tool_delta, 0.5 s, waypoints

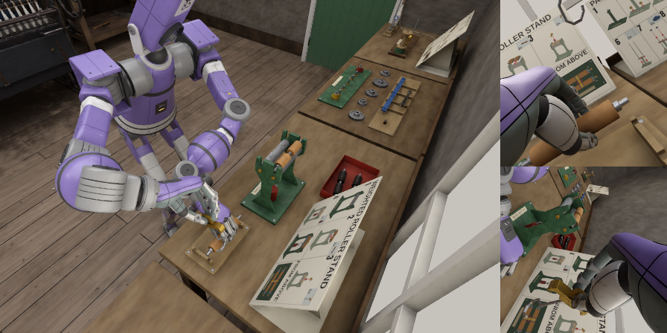R -81 519 332, 53 82 -22, 57 -15 81, 4, tips 15 36 125, 22 54 126, 4 56 125, -12 49 122. L -64 762 409, 23 92 -32, -72 38 58, 19, tips 15 -29 125, 21 -65 126, 4 -63 125, -13 -63 122. Base. Camera 835, 2 73 68, 100 -3 0

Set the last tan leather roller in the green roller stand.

R500500500500500500496t502509497i498492496m500497499r500500500 L431436322497501500485t502474491i499515495m500505498r500504499 B500500500
